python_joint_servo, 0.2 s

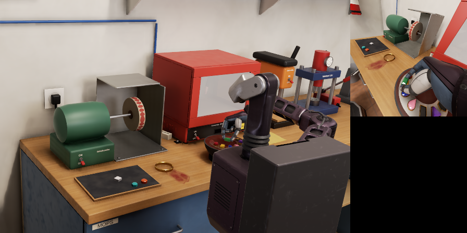R joints 103 67 -98 77 133 -68 -16, 511 -283 120, -25 44 -86, 87 50 0, 10, tips 14 22 105, 13 53 106, 6 36 57, -9 35 50, -18 34 46. Torso joints 584. Base. Camera -725 710 733, 81 -49 -33, -49 -87 8
arm.servo_j([1.791, 1.161, -1.706, 1.343, 2.319, -1.194, -0.271])
arm.gripper.move(0.010)
arm.move_thumb(0.014, 0.022, 0.105)
arm.move_index(0.013, 0.053, 0.106)
arm.move_middle(0.006, 0.036, 0.057)
arm.move_ring(-0.009, 0.035, 0.050)
arm.move_little(-0.018, 0.034, 0.046)
torso.move(0.584)
base.move(0.000, 0.000, 0.000)

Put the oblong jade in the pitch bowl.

arm.servo_j([1.745, 1.128, -1.666, 1.103, 2.358, -1.359, -0.466])
arm.gripper.move(0.000)
arm.move_thumb(0.014, 0.031, 0.103)
arm.move_index(0.014, 0.044, 0.104)
arm.move_middle(0.006, 0.037, 0.055)
arm.move_ring(-0.009, 0.035, 0.049)
arm.move_little(-0.017, 0.034, 0.045)
